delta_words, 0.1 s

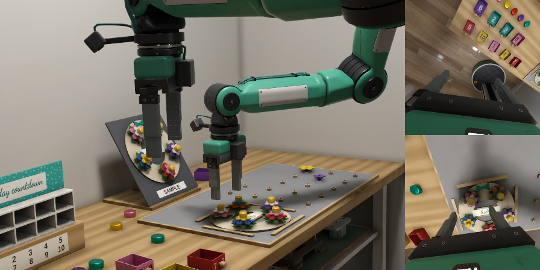R 39 397 1443, 0 100 0, 58 0 82, 77. L -61 173 911, 0 100 0, 19 0 98, 110. Base. Camera 483, -1 18 98, 100 4 0

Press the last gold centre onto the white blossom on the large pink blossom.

R right 18 up 44 near 12 open 33 L right 0 tipaway 0 B500500500
